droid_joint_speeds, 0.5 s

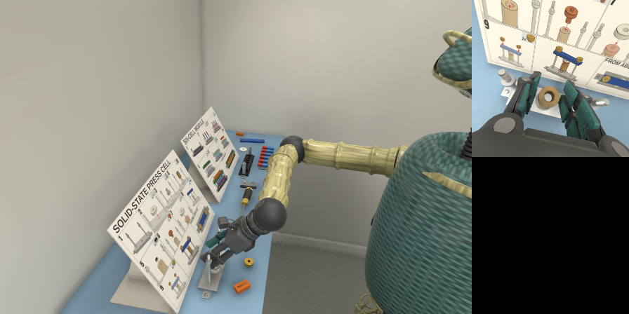R joints 81 -3 91 115 40 92 85, 530 359 74, 58 33 -74, 49 -87 0, 45. Torso joints 620. Base. Camera 84 816 737, 56 -68 -47, -76 -64 3

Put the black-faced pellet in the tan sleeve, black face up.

[0.01, 0.01, 0.02, 0.12, 0.03, 0.09, 0.06, 0.60, 0.000, 0.000, 0.000, 0.000]
